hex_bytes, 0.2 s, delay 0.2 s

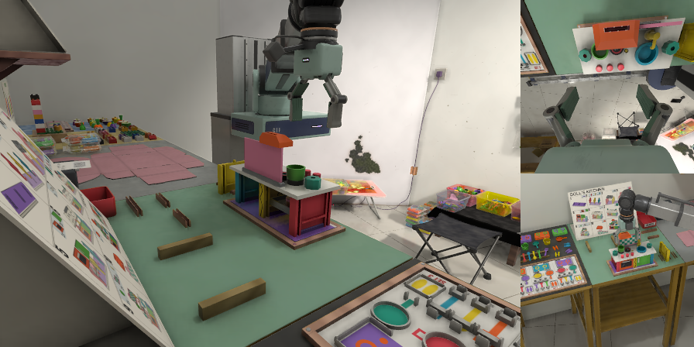R 100 74 587, 0 100 0, -53 0 84, 92. Camera 269, 0 28 96, 100 -1 0

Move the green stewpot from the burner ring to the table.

84F7BA8517FE7FE9D68AD
